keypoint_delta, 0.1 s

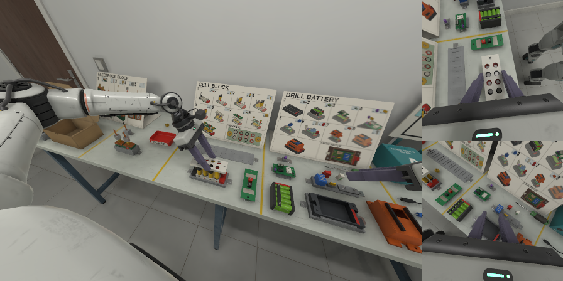R 423 332 245, -12 82 56, 98 0 21, 36. L -6 416 369, 46 87 -15, -31 0 -95, 53. Base. Head 27 40. Camera 514, 0 64 77, 100 0 0

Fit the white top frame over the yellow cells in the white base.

R500500500 L500508500503499511497499492 B500500500 E499500
